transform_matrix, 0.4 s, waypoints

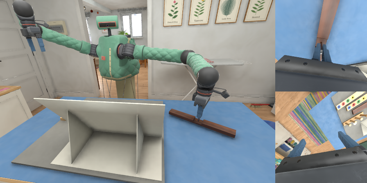R 737 3 396, 0 0 -100, 0 100 0, 110. L 516 938 58, 0 -1 -100, 98 -17 0, 8. Base. Camera 1135 937 449, -78 -46 -41, -49 87 -4
right matrix: -1.000 0.000 0.001 0.737 0.000 1.000 0.003 0.003 -0.001 0.003 -1.000 0.396; gripper: 0.110
left matrix: 0.173 0.985 -0.004 0.516 0.985 -0.173 -0.006 0.938 -0.007 -0.003 -1.000 0.058; gripper: 0.008
base: 0.000 0.000 0.000

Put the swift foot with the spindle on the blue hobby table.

right matrix: -1.000 0.000 0.000 0.738 0.000 1.000 0.001 0.003 0.000 0.001 -1.000 0.396
left matrix: 0.172 0.985 -0.003 0.516 0.985 -0.172 -0.005 0.938 -0.005 -0.002 -1.000 0.050; gripper: 0.000
